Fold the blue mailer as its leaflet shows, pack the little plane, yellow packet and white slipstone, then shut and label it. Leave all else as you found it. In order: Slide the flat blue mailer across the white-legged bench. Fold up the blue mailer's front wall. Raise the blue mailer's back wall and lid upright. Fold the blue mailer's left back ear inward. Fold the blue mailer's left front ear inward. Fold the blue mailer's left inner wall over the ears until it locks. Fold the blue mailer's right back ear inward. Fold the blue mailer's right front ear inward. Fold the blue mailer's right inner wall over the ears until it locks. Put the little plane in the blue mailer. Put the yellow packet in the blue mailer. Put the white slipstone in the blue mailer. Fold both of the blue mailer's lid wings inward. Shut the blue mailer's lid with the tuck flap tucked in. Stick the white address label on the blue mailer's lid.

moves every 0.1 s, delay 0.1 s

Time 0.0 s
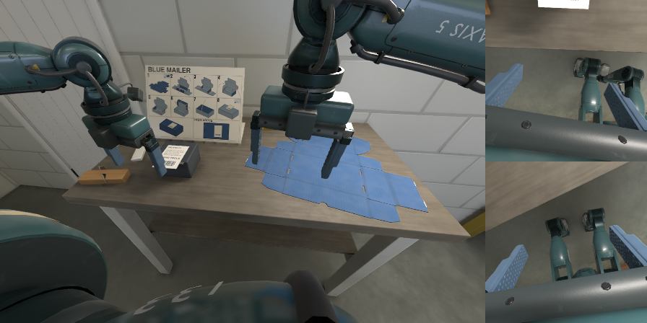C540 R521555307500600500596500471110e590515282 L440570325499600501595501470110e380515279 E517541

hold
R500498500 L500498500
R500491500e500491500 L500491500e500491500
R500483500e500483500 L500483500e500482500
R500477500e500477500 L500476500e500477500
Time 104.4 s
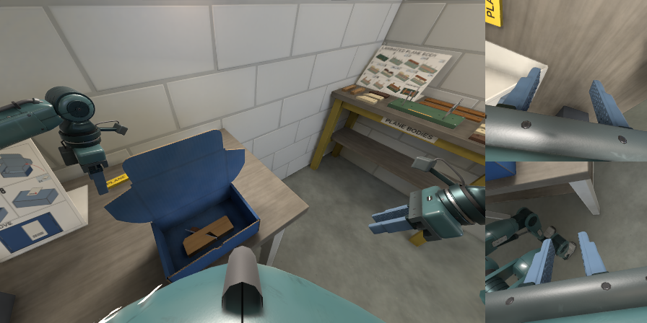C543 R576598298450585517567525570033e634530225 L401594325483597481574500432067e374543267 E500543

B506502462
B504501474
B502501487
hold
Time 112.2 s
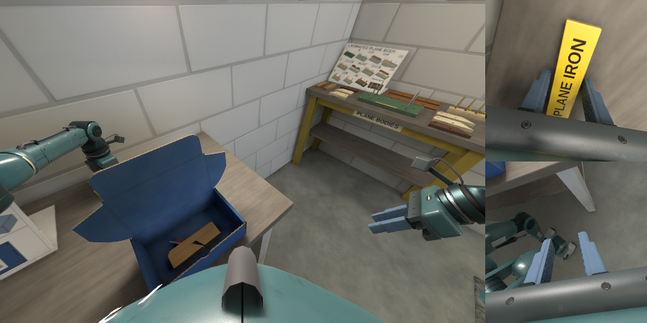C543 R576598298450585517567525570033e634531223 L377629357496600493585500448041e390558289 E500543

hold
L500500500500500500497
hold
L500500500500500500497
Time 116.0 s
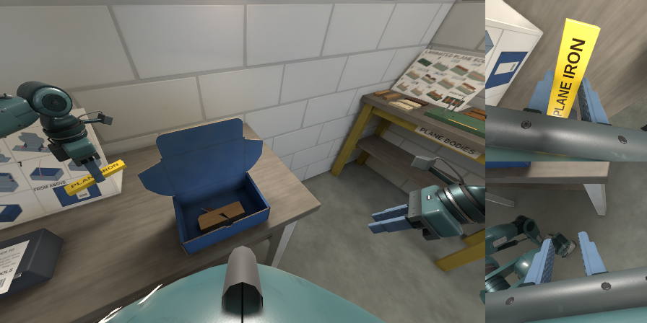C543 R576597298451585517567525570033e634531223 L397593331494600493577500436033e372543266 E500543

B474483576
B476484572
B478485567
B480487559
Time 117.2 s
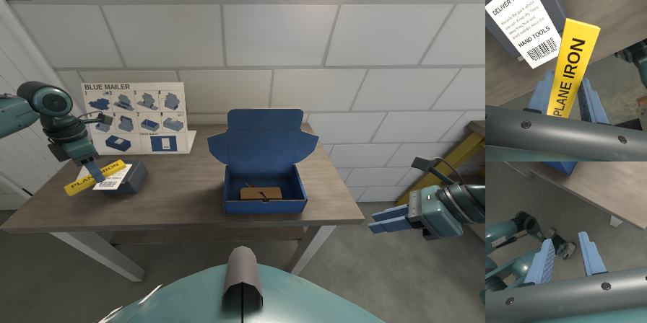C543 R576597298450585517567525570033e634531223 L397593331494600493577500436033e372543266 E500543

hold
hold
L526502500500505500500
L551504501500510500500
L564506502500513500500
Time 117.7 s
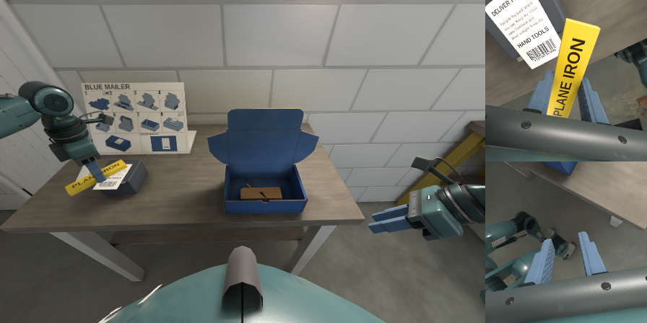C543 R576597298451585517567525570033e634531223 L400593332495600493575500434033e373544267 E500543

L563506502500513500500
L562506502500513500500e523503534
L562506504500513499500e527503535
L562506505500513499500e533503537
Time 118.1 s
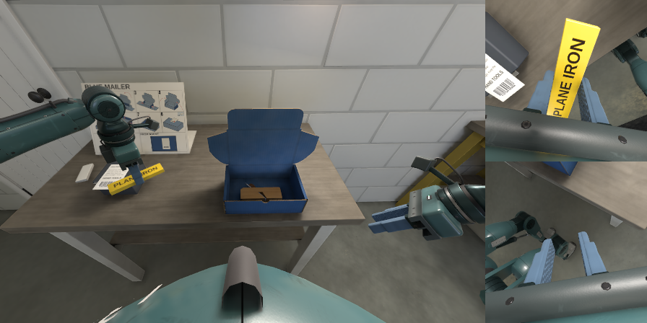C543 R576597298451585517567525570033e634531223 L427596333492600495562500421033e381546281 E500543

L562507505500513500500e536504536
L562506506500513500500
L561506506500513499500
L561506506500512499500
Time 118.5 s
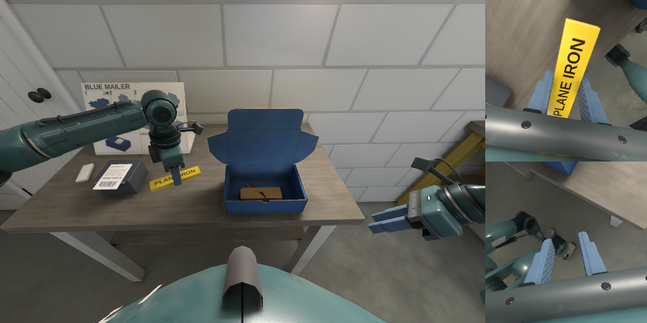C543 R576597298451585517567525570033e634531223 L457599336492600496543500410033e401548299 E500543

L562507506500512500500
L562506506500513500500
L562506505501513499500e553501518
L562507505501513499500e555500514
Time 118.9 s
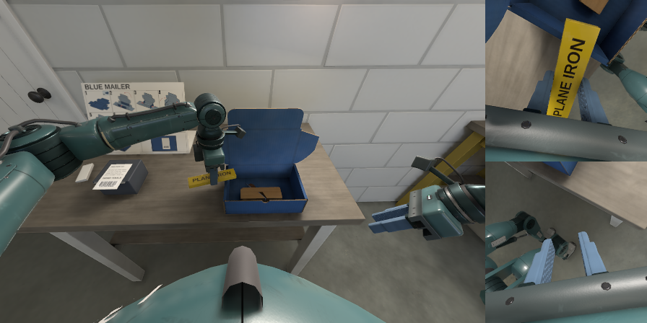C543 R576597298451585517567525570033e634531223 L479601338491600497528499404033e417550307 E500543

L561506506500513500500e559499510
L562506506500513500500e561500505
L557506506501512499500e558500501
L536504504501507499500
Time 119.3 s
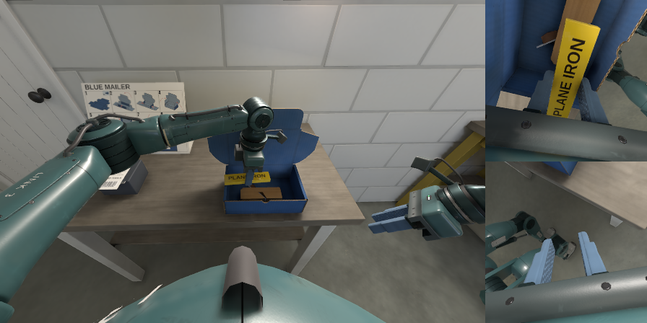C543 R576598298451585517567525570033e634531223 L509605341491600499507499400033e448550312 E500543

L513501502
hold
hold
hold
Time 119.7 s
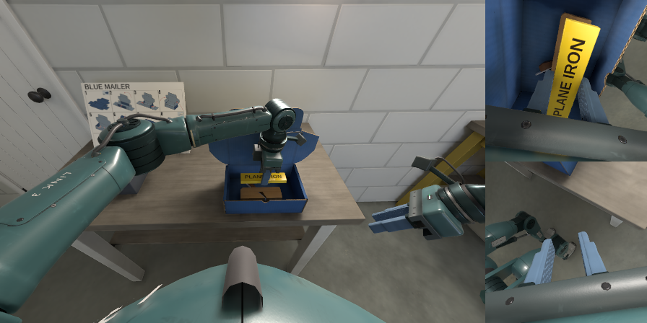C543 R576597298451585517567525570033e634531223 L515605342491600500503500400033e452550311 E500543

hold
L499514500
L500528501
L500535501
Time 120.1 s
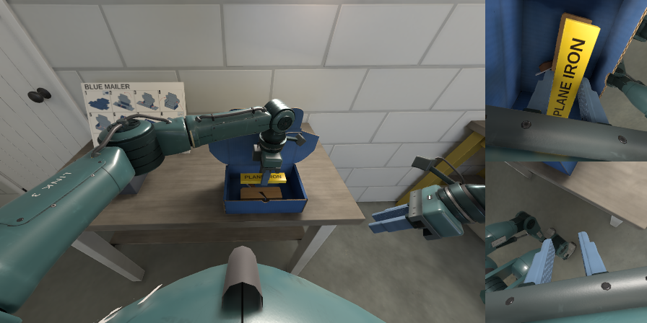C543 R576597298451585517567525570033e634531223 L515607342491600500503500400033e452551311 E500543

L500532501
L501525500
L501517500
L500508500
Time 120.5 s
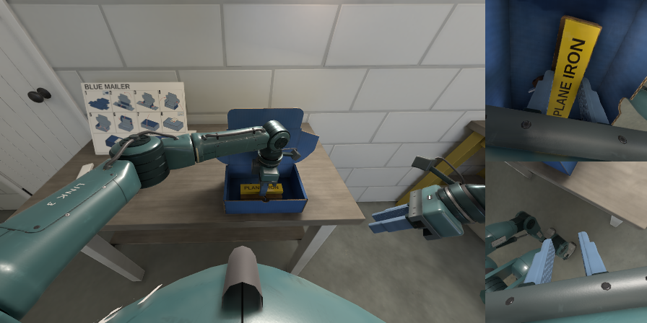C543 R576597298451585517567525570033e634531223 L515620343491600500503500400033e453558310 E500543

L499503500500500500514
hold
hold
hold
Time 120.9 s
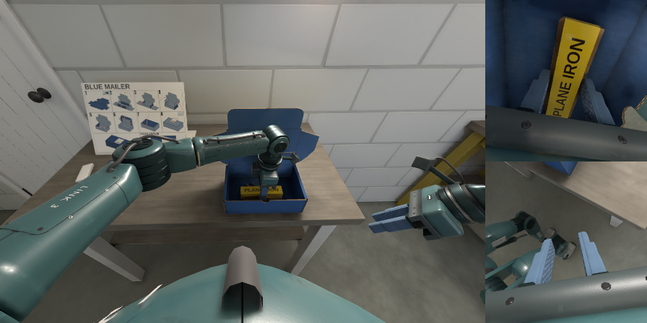C543 R576597298451585517567525570033e634531223 L515623342491600500503500400047e453559310 E500543

hold
hold
L500477500
L497456499500499500525e491476505
L481455497502495498500e470477506
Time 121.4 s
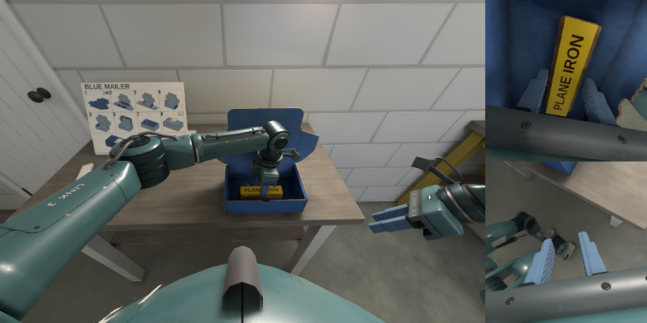C543 R576597298450585517567525570033e634531223 L515617342491600500503500400047e453558310 E500543

L462468495503489496500e450485504
L447482494503485495500
L440488493504482494500
L438493492504481494500
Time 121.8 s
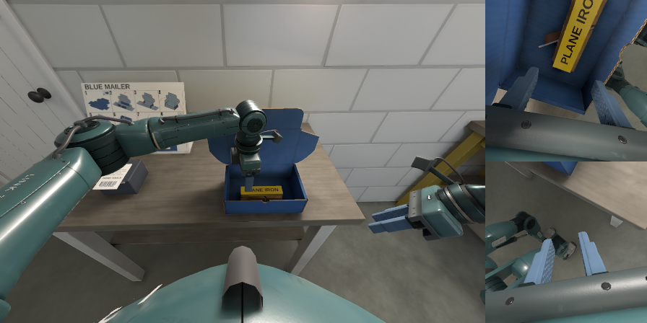C543 R576597298450585517567525570033e634531223 L498604340497600504520504402072e434551311 E500543

L438493492504481494500
L438494492503481495500
L437494492504481495500
L438493493504482494500e443495459
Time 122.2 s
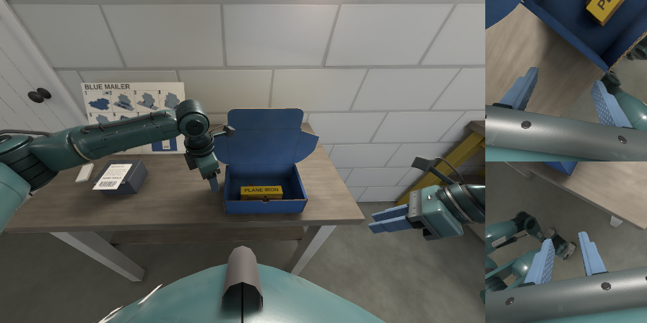C543 R576597298450585517567525570033e634531223 L472601337504599510547507412072e405552302 E500543

L438493493504482494500e446493453
L438493493504481494500e453493450
L439493492504481494500
L439493493504481494500
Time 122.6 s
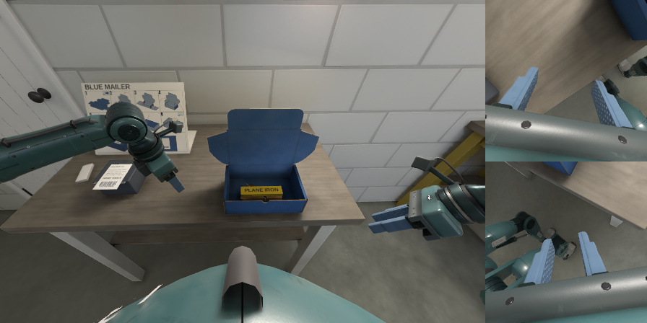C543 R576597298450585517567525570033e634531223 L446598333509598519569508428072e382549282 E500543

L438492493504481494500
L438493493504482495500
L438492493505482495500
L439493494505481494500
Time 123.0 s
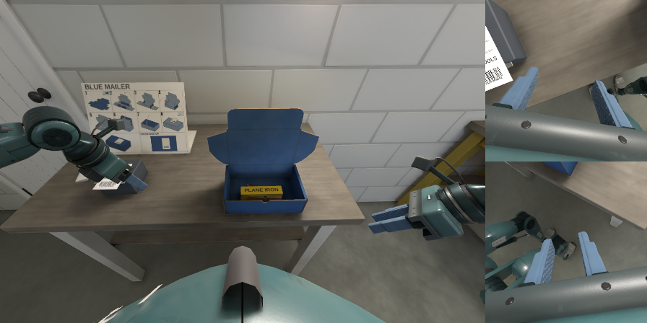C543 R576597298450585517567525570033e634531223 L419595330511595528587505450072e369546257 E500543

L439495496505481494500
L440500504505481496500
L442507514506480497500
L445514523507480499500
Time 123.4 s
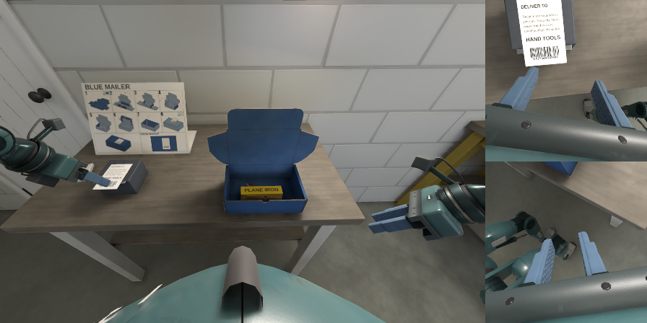C543 R576597298450585517567525570033e634531223 L394594329508592539597501477072e366541238 E500543

L447518529507481500500
L449520532507481501500
L450521533507481501500
L451521532508481501500
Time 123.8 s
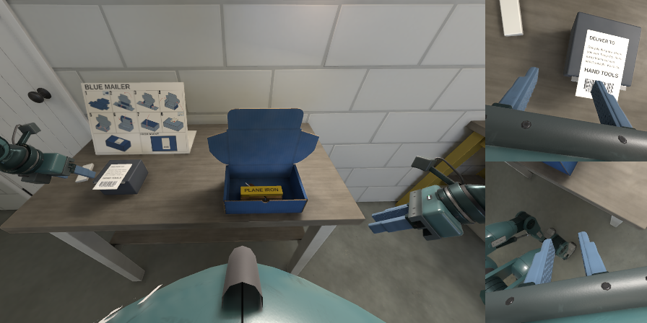C543 R576597298450585517567525570033e634531223 L371601341496587549600502505072e366542239 E500543

L450521532508481501500
L450521532508481501500e505511528
L454520531507482500500
L472511520504489500500
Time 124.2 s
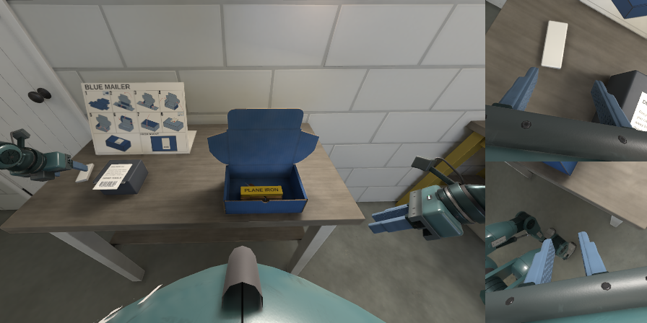C543 R576597298451585517567525570033e634531223 L349610353481581555595501532072e367547249 E500543

L491505507
L500500502501499501500
hold
hold
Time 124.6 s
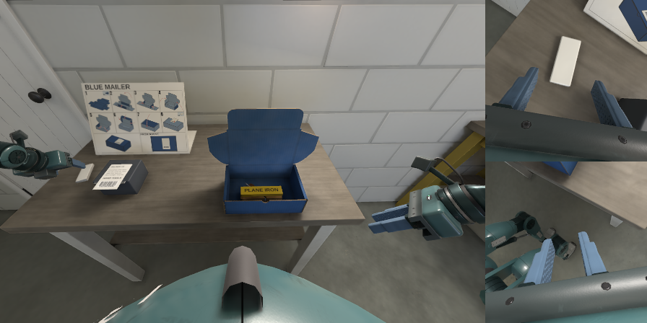C543 R576597298451585517567525570033e634531223 L344612357477580556592500539072e369549255 E500543

hold
hold
L495510512500502500497
L490520524500504500500
L488525529500504500500
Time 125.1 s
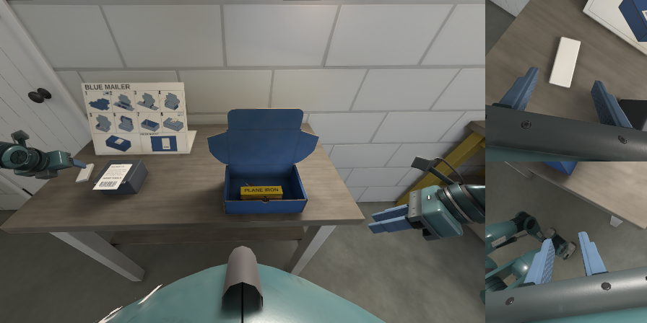C542 R576597298450585517567525570033e634531223 L343614360478580556593500537069e371552261 E500543

L489524526500503500500
L492524520
L495524512500501500476
L497516506
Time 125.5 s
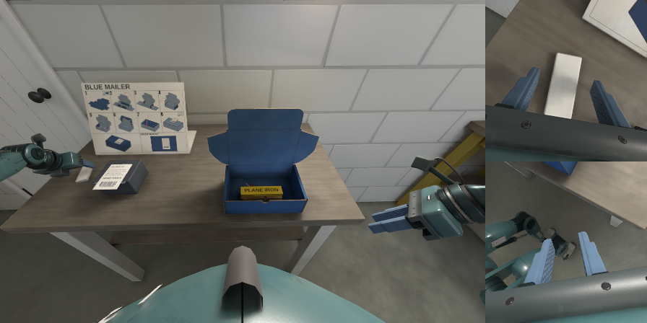C543 R576597298451585517567525570033e634531223 L339624369480580556594500533069e377558272 E500543

L498508502
hold
hold
hold
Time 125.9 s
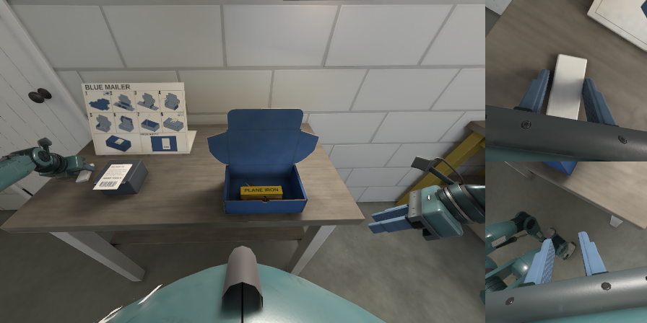C543 R576597298450585517567525570033e634531223 L338628370480580557594500533045e380561275 E500543

L501502501500500500486
hold
hold
hold
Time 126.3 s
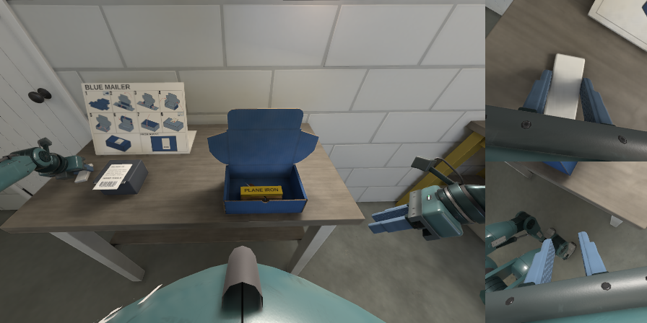C543 R576597298450585517567525570033e634531223 L338628370480580556594501533039e380561275 E500543

hold
hold
L506488498500501499490
L511474494500502500500
L521463487501505500500
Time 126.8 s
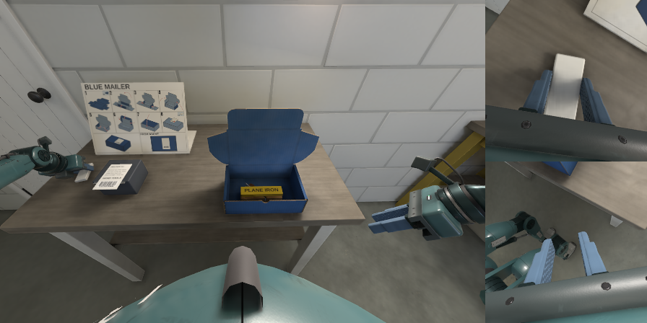C543 R576597298451585517567525570033e634531223 L340625370481580556595500532038e379560273 E500543

L535463481501511500500
L545465477500515500500
L550468475500518500500
L552469475500519500500
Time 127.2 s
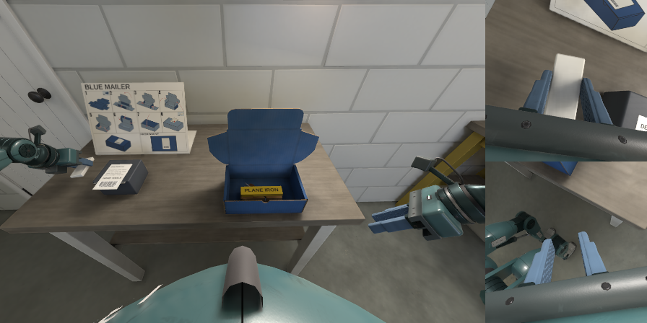C543 R576597298451585517567525570033e634531223 L355611362490580559599501517038e370551259 E500543

L553469474500519500500
L553469475500519499500
L554469474500519499500
L553469475500519500500
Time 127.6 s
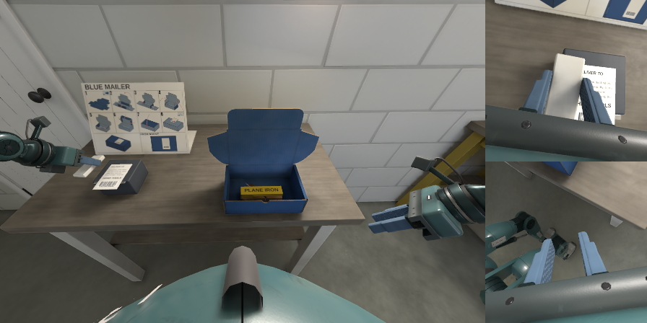C543 R576597298451585517567525570033e634531223 L377598352506580560599500489038e367545246 E500543

L553470475500519500500
L555473477500520500500
L558478480500520500500
L561489486500520500500
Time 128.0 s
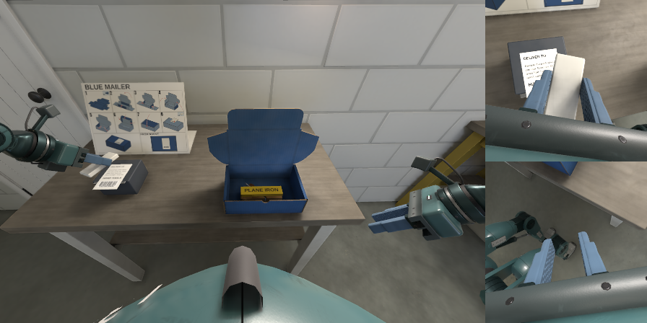C543 R576597298451585517567525570033e634531223 L399587342522580556593501463038e366542240 E500543

L564500493500520499500
Re500500499 L564508499500519499500e505507531
L564510501500519500500
L563510501501519500500
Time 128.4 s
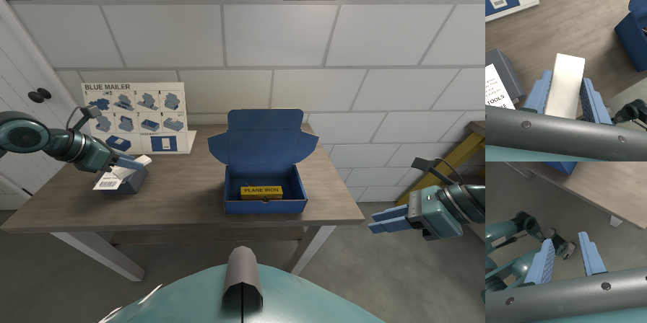C543 R576598298451585517567525570033e634531223 L426588340537580547579500438038e367544248 E500543

L563512500500518499500
L563511500500518499500
L563511501500518500500e522511546
L563511501500518500500e526509546
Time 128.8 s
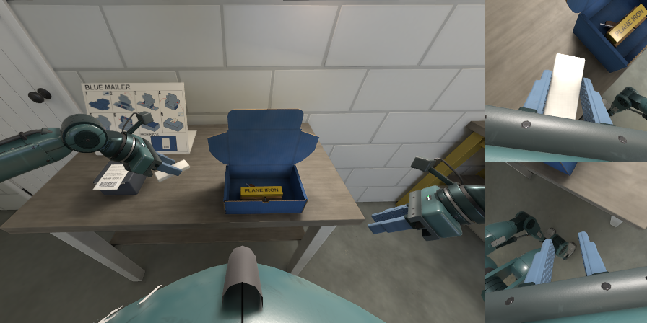C543 R576598298451585517567525570033e634531223 L453593341549580535559500419038e373550266 E500543

L563510501500519500500
L562510500501518500500
L562511500501518500500
L563511501500518499500
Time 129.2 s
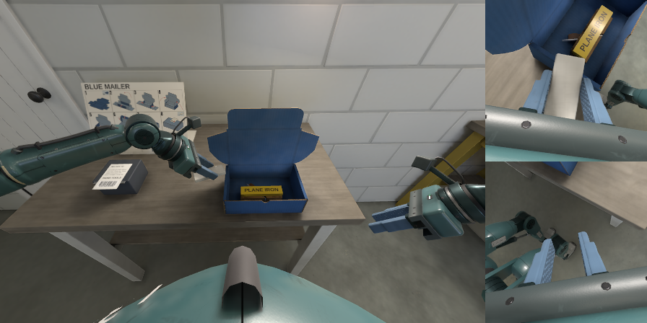C543 R576597298451585517567525570033e634531223 L480597341556580521535500406038e386554285 E500543

L563511501500518499500
L563511500500518500500e553509532
L558510500500517500500e552504527
L536505501501510500500e534504515
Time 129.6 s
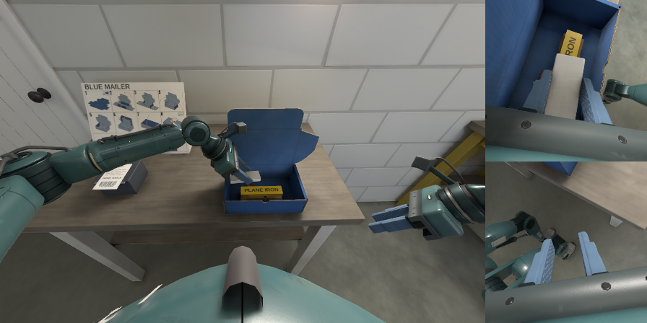C543 R576597298451585517567525570033e634531223 L510603342560580503506499400038e412560303 E500543

L512501501e511502504
L499499501500500499500
L498499500
hold
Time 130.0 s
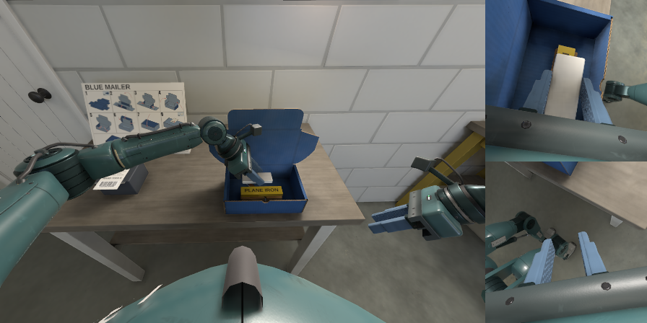C543 R576598298451585517567525570033e634531223 L514604342560580501503500400038e416561305 E500543

L500502500
L499518501
L500534501
L500536500
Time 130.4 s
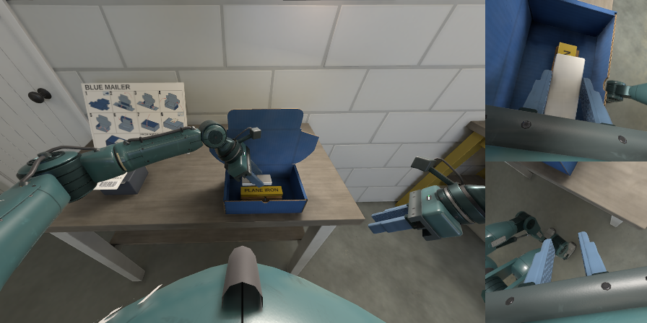C543 R576598298451585517567525570033e634531223 L513609342560580501503500400038e416562304 E500543

L500526500
L500514500
L500505500500500500514
hold
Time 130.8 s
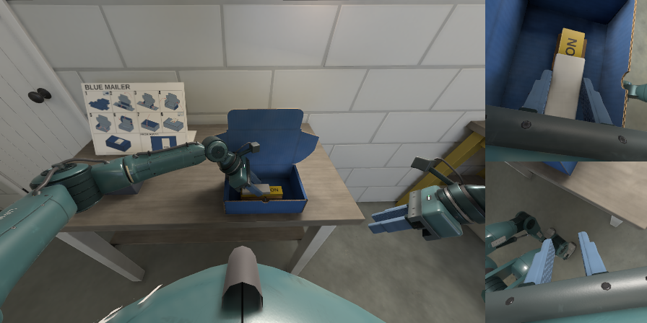C543 R576598298451585517567525570033e634531223 L513619342560580501503500400038e417568302 E500543

hold
hold
hold
hold
R497494525505492505500 L498480500500500500481e495487503
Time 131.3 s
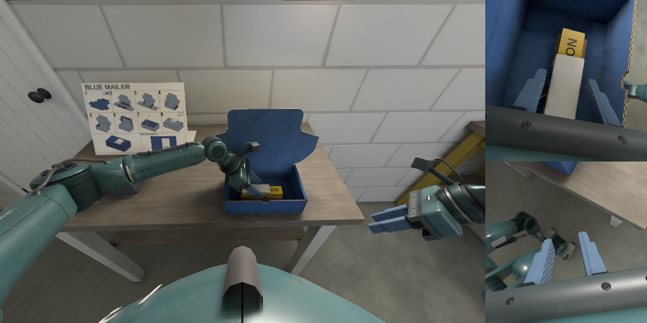C543 R576598298451585517567525570033e634531223 L513619342560580501503500400052e417568302 E500543

R493488551510484510500 L494461500500500499500
R492485564512480513500 L478459501500500496500
R491485563512480513500 L460470499500500493500
R491484561512481512500 L449476499500500491500
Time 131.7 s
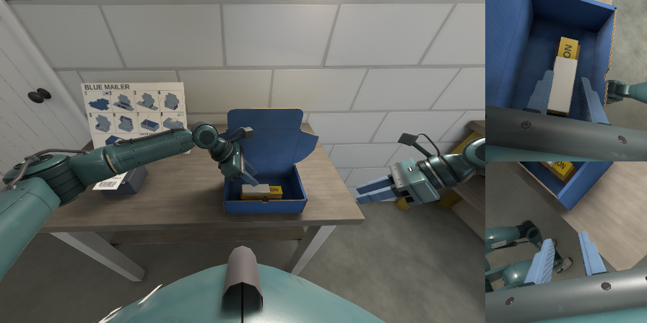C543 R573593318435574514546523586033e635540238 L507605342563578502503500400033e411563302 E500543

R491485561513481512500 L447478499500501491500
R492486561513481512500 L448479499500501491500e460496470
R493487559512482512500 L451480499500501491500e465495470
R493489551510485510500 L457483501500500492500e474497475
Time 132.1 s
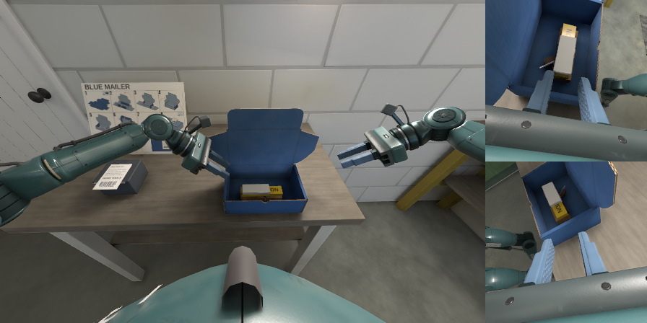C543 R569586344419559505515512598033e629553264 L485595342573568502502500400033e393562290 E500543

R494491542508488508500 L465486502500500493500e482499480
R496493537507489507500 L470487502500500494500e486498484
R497494527506492505500 L472486512500501493500
R498498513 L475485530500501491500
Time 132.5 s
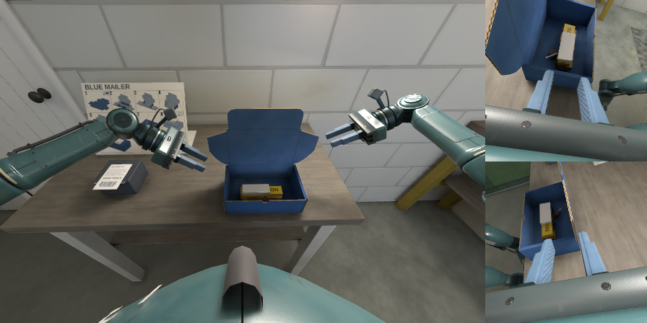C543 R567582362412547495495501600033e613558287 L470589342579561502502500400033e384560281 E500543

R501500504 L482485544500500489500
L492486552500500490500
R501501500500500500500 L498491544500500493500
L501497522500500497500
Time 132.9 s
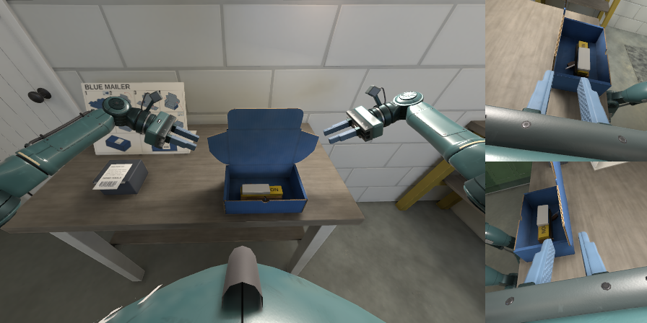C543 R566581364412547495494500600033e609557292 L463583361587548501501500400033e390563287 E500543

L501499505
hold
hold
R489506500500500500497 L512506500500500500497e502500501
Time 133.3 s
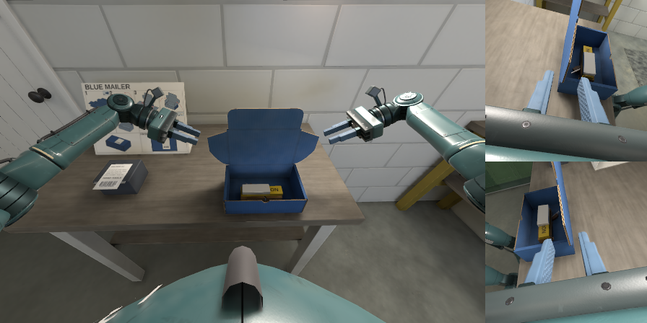C543 R567582364412547495494500600033e609557292 L464582364588547501502500400033e395563291 E500543

R477511498500499500500 L524512498
R471513498 L530514498
R473513498501499500485 L528514498501499500485
R479510499 L521510499
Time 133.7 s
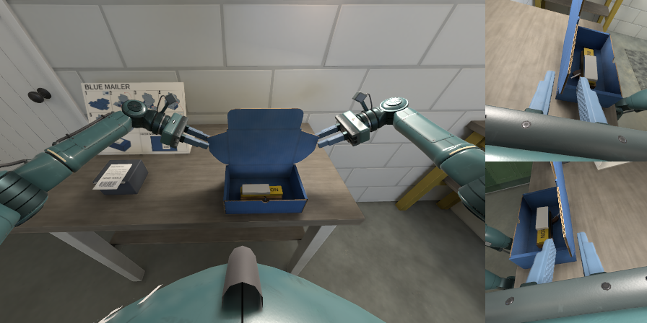C543 R557586363412547494493499600026e609560291 L473587363588547501501500400026e397564292 E500543

R487507499 L513507499
R494503499 L506503500
hold
R500500500
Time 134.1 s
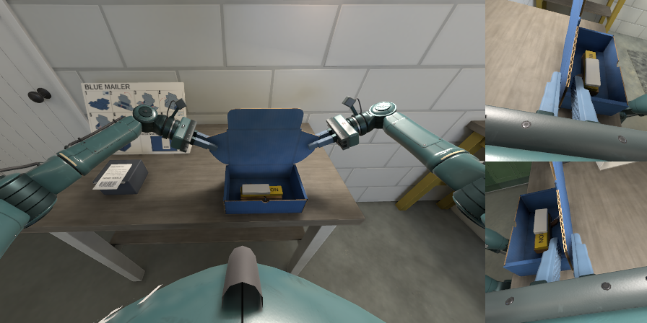C543 R552588362412547494492499600015e608562291 L478590363588547502502501400015e399567293 E500543

R500500500500500500485 L500500500500500500485
hold
hold
hold
